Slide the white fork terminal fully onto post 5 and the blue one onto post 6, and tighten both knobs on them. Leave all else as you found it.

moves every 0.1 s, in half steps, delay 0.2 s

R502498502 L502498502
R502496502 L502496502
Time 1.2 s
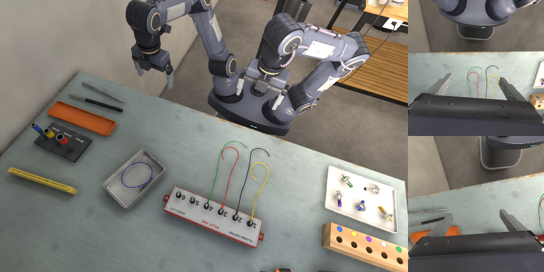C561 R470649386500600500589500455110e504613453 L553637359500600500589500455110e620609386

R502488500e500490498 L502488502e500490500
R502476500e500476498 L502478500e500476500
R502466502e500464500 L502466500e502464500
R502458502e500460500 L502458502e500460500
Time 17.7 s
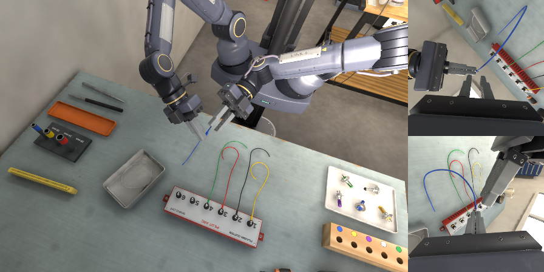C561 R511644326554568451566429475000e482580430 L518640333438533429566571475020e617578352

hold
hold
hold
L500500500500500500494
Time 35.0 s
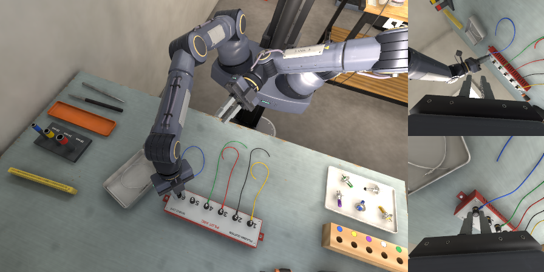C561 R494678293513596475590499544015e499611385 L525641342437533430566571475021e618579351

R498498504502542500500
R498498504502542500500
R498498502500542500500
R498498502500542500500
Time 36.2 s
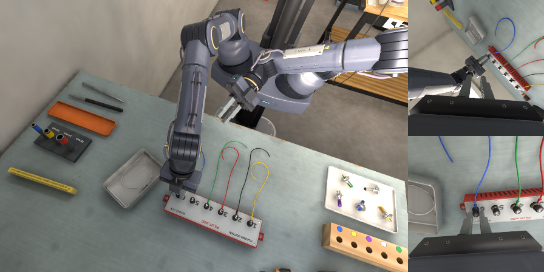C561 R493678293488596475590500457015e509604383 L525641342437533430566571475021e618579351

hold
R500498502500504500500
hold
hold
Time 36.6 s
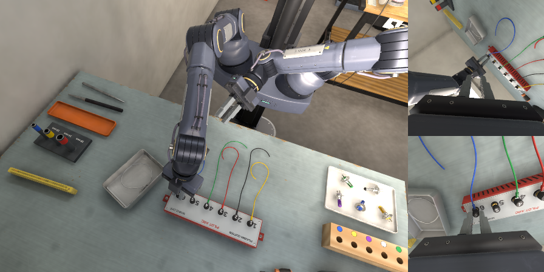C561 R493678293485596478583500444020e511604382 L525641342437533430566571475021e618579351

hold
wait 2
R502492504
R502486506
R500476508498500500500
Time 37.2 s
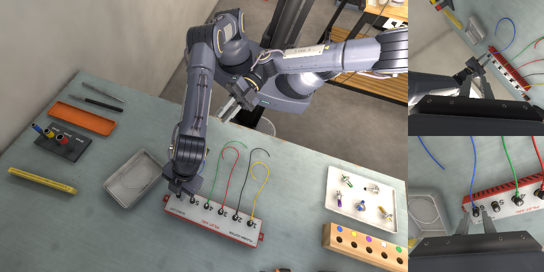C561 R493677293485596478583500444028e511604382 L525641342437533430566570475021e618579351

R492470510498500498482
R470472515496500494500
R447482520496502492500
R421494524494502488500
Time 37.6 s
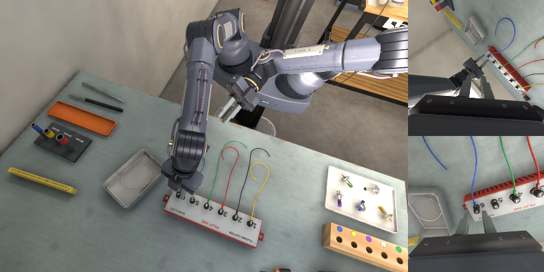C561 R492673294486596477583499444028e509600385 L525641342437533430566571475021e618579351

R407504527492502486500e429518528
R401510527492502484500
R407512525492502486500
R425518520492502488500
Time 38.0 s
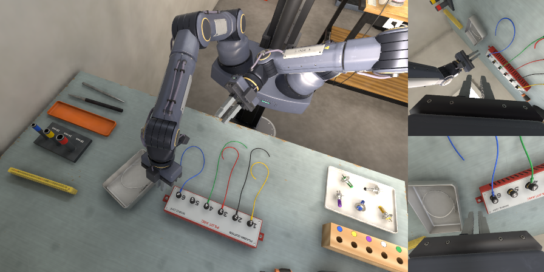C561 R475672299494596472581489443010e496603391 L525641342437533430566570475021e618579351

R446520512494500492500
R470522503498500496500
R488524496
R500516496
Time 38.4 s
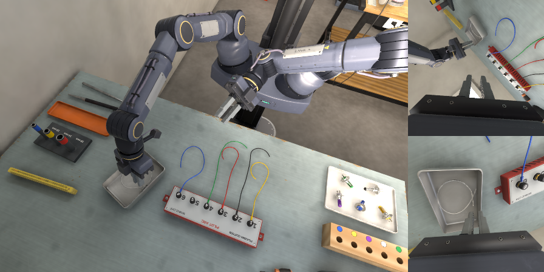C561 R460676302501595468580480443010e488609393 L524641342437533430566570475021e618579351

R502508498
R502502500
hold
R502500502
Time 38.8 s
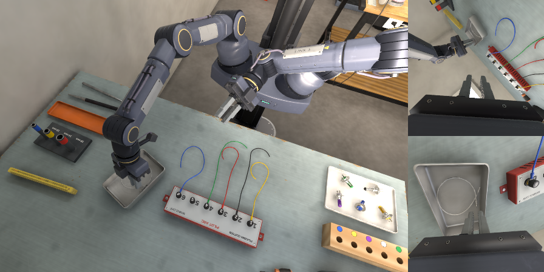C561 R459680301501595468579480443010e488612392 L524641342437533430566570475021e618579351

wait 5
R504498502
hold
hold
hold
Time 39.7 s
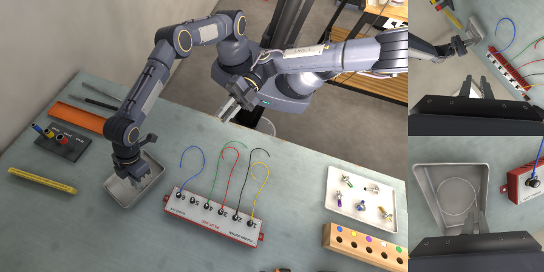C561 R459680301501595468579480443010e488612392 L525641342437533430566570475021e618579351

R502502502498500500500
R502510500
R502518496
R502522492
R500522494
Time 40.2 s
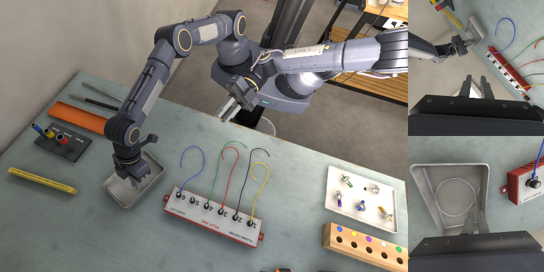C561 R459682301501594467579479443010e488613391 L525641342437533430566570475021e618579351

R502522494
R502518496
R502514496
R502508498
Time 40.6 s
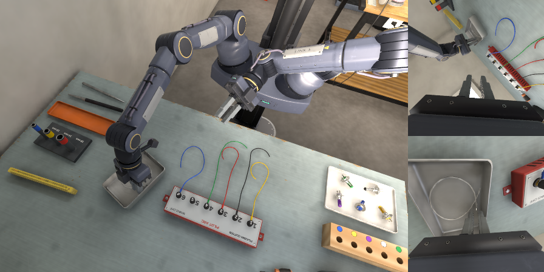C561 R459687299501594467579479443010e489618389 L524641342437533430566570475021e618579351

R502506500
hold
hold
R502500502500500500497
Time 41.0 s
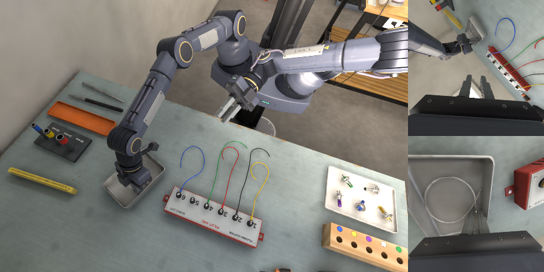C561 R459689298501594467579479443010e489619389 L525641342437533430566570475021e618579351

hold
R502500502500498500497
hold
hold
R502496502498502500497
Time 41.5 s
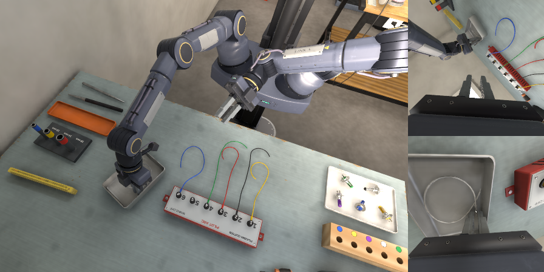C561 R459689298501594467580479444004e489620388 L525641342437533430566570475021e618579351

hold
R500496504500500500500
hold
hold
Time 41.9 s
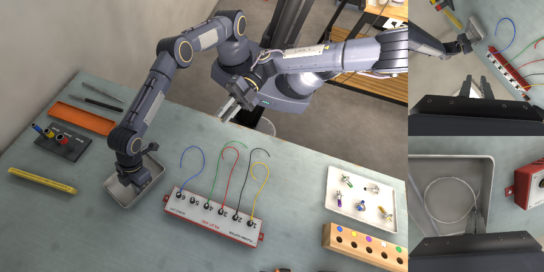C561 R459689298501594467579479443000e489619389 L525641342437533430566570475021e618579351

hold
R502494504
R502486506
R502472510
R502460516
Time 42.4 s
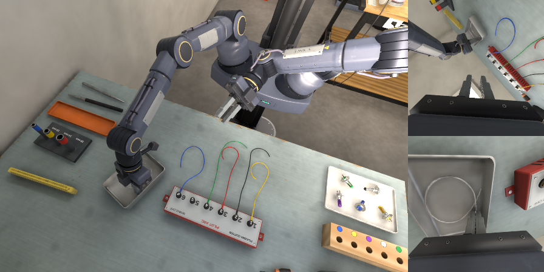C561 R459688298501594467580479443000e489618389 L525641342437533430566570475021e618579351

R507446518498498498500
R515432518498496494500
R525416517496494488500
R534408515494492484500
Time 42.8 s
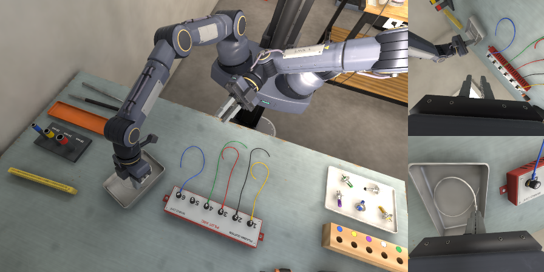C561 R460677301504594466580477444000e488609393 L524641342437533430566570475021e618579351

R542398515491492482500
R548396515491490480500
R559406520491488478500
R567422530491488476500
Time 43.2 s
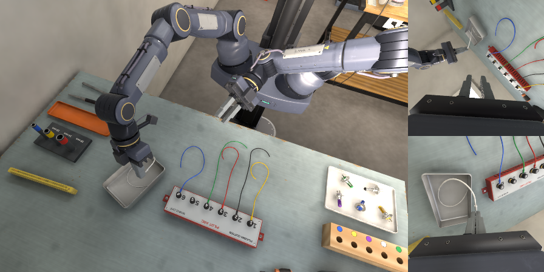C561 R468657304517591461579464451000e487599400 L525641342437533430566570475021e618579351

R583444542489488476500
R594462551489486474500 L502500502500498500497
R598480555489486474500e478466569 L498502498
R596490555489488476500e478476563 L492504492e495520480
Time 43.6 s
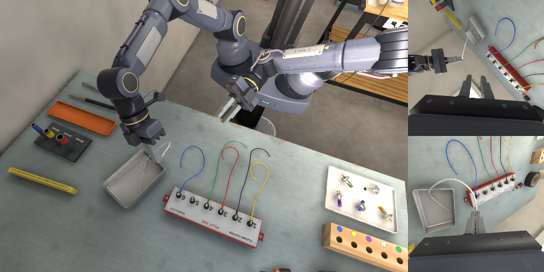C561 R485645312536583457576448461000e484588413 L525641342438533429566570475021e618579351

R585502549491488478500 L488506484e497534468
R577512544493490480500 L483510478500500502500
R561522536496492484500 L479510475
R547524529496494488500 L479510477
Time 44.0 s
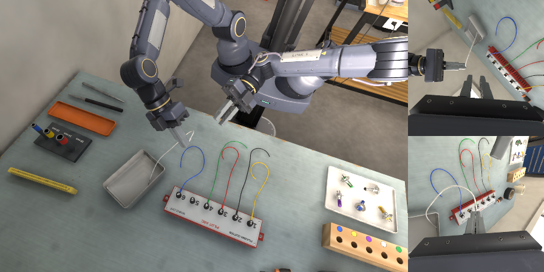C561 R503645322551573456569434471000e481584424 L522643339438534429566571475018e616584346

R531518519 L483508480
R518510511498498496500 L488506486
R512504506 L494504490
L496502496
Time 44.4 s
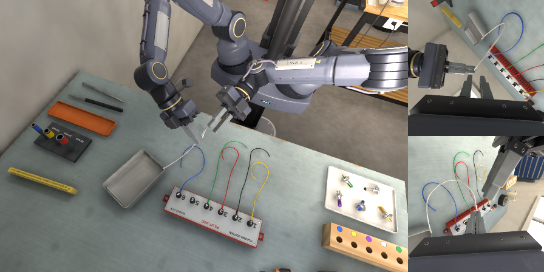C561 R510649326557569455566429475000e479584427 L518645334438533429566571475018e614587344

hold
R502498502
hold
L502498500
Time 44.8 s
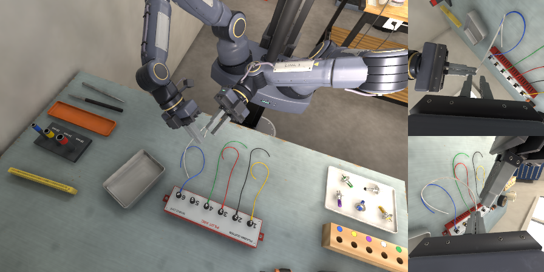C561 R510649326557569455566429475000e479584427 L517646333438533429566571475018e614588344

hold
hold
L502498502
hold
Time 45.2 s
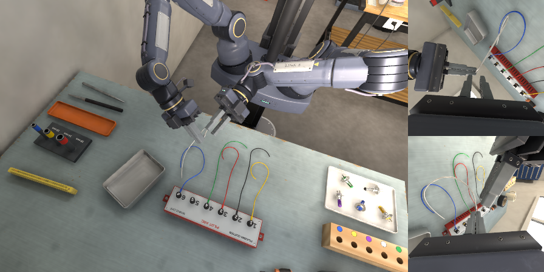C561 R510649327557569456566429475000e479584427 L517646333438533429566571475018e614588344

hold
hold
hold
hold
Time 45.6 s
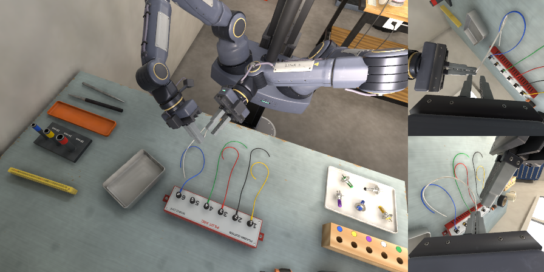C561 R510649327557569456566429475000e479584427 L517646333438533429566571475018e614587344

L496502498498502500497
L490506494
L486508492496504500500
L486508492
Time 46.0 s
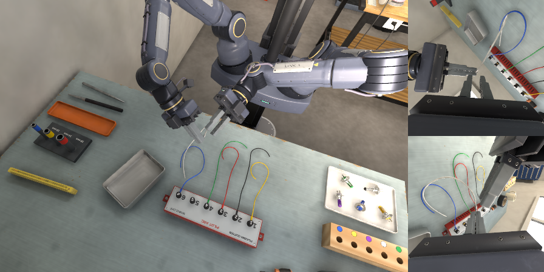C561 R510649327557569455566429475000e479584427 L516646332437533429566571474017e613588343

L490506494498502502500
L494504498
hold
hold
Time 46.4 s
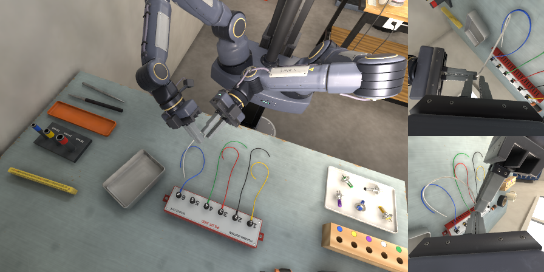C561 R510649327557569456566429475000e479584427 L513648331436531430565571472015e611591342

L502498500500500500486
hold
hold
hold
hold
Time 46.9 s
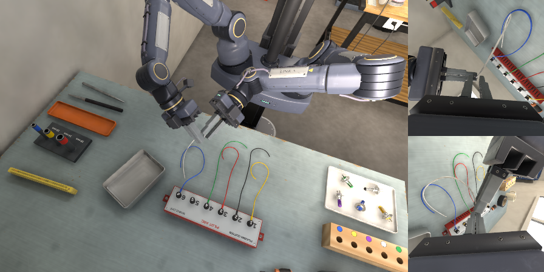C561 R510649327557569456566429475000e479584427 L513648331436531430565571472015e611591342

hold
hold
hold
R502500502500498500516
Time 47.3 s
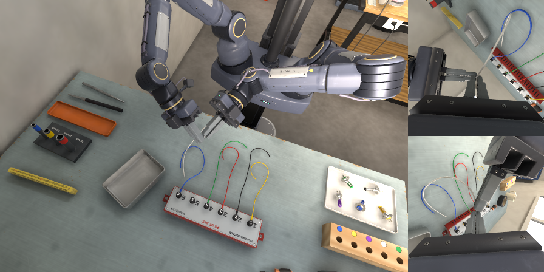C561 R510649327557569455566429475000e479584427 L513648331436531430565571472005e611591342

hold
R502500502500500500500 L502498502
hold
hold
hold
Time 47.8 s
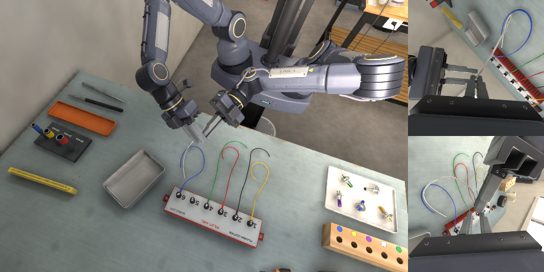C561 R510649327557569456566429475016e479584427 L513648331436531430565571472005e611591342

R500496500500500500504
R494492498
R486484490498498502500 L502498502
R477476481496498504500
R471470465492496510500
